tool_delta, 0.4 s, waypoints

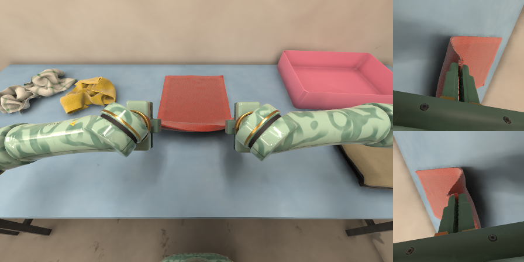R 116 359 307, 2 71 70, 0 70 -71, 3. L -132 362 313, -2 72 70, 2 -70 72, 4. Base. Head 0 52. Camera 485, 0 79 62, 100 0 0

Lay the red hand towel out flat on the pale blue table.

R499577500487500500497 L500423501513500500496 B500500500 E499500
